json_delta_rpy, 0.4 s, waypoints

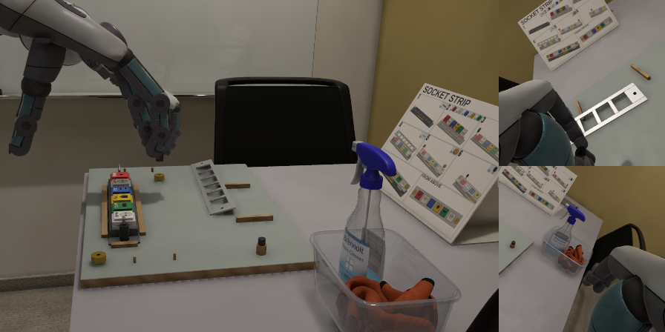R 613 -323 316, 0 0 -100, 100 0 0, 119, tips 21 -14 152, 30 130 154, 6 130 155. L 745 276 130, 2 0 -100, -100 0 -2, 3, tips 22 -41 153, 24 -74 155, 9 -55 79. Base. Camera 638 -946 487, 24 92 -31, 97 -24 5

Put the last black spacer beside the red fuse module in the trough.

{"right": {"position": {"x": -0.1, "y": -0.1, "z": -1.7}, "rotation": {"roll": -0.1, "pitch": 0.2, "yaw": 0.0}, "thumb": {"thumb_x": 0.0, "thumb_y": 0.1, "thumb_z": 0.0}, "index": {"index_x": 0.0, "index_y": -0.1, "index_z": 0.0}, "middle": {"middle_x": 0.0, "middle_y": -0.1, "middle_z": 0.0}}, "left": {"position": {"x": -82.9, "y": 66.6, "z": -14.4}, "rotation": {"roll": 0.1, "pitch": 0.7, "yaw": 0.0}, "grip": 0.00, "thumb": {"thumb_x": 1.1, "thumb_y": -9.8, "thumb_z": -2.3}, "index": {"index_x": 1.6, "index_y": 11.0, "index_z": -3.9}, "middle": {"middle_x": 0.0, "middle_y": 0.0, "middle_z": -0.1}}}
